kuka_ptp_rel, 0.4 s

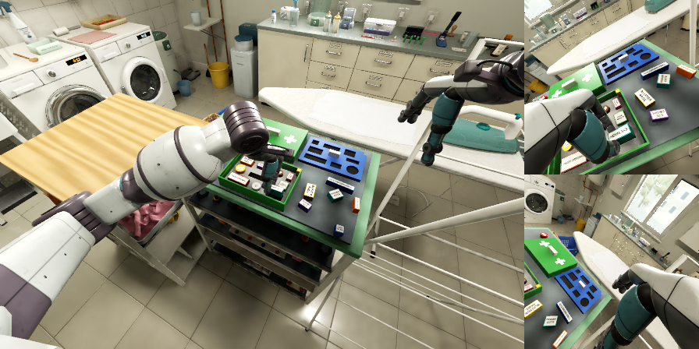R joints 73 61 -30 131 -121 97 -130, 606 -282 277, 0 0 -100, 100 0 0, 119, tips 21 -14 152, 30 130 154, 6 130 155. L joints 66 35 -51 123 45 -98 50, 581 40 66, -26 -1 -96, -93 27 25, 7, tips 21 -38 153, 24 -75 155, 9 -55 79. Torso joints 477. Camera 194 11 575, 64 9 -77, 14 -99 0

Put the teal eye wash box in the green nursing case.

L: PTP_REL {A1 -0.70, A2 0.14, A3 -0.30, A4 -0.43, A5 -0.88, A6 0.81, A7 0.09}
L: GRIP(0.0)
L: SET_thumb({thumb_x -0.8, thumb_y 3.4, thumb_z 1.0})
L: SET_index({index_x -0.7, index_y -3.1, index_z 0.5})
L: SET_middle({middle_x 0.0, middle_y 0.0, middle_z 1.2})
